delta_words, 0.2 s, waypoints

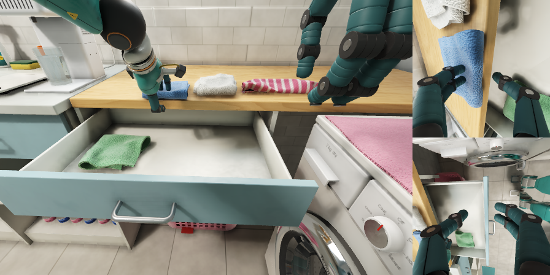R 120 47 194, 0 99 14, -4 14 -99, 47, tips 0 -33 146, 12 32 147, -12 32 147. L -123 177 478, 3 75 66, -3 66 -75, 48, tips 0 29 146, 12 -36 147, -12 -36 147. Base. Head 0 33. Camera 1063, 0 54 84, 100 0 0

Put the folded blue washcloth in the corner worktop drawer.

R right 0 open 1t500500500i500500500m500500500 L left 1 up 1 near 3 tipaway 0 close 9t500495500i500505500m500505500 B500500500
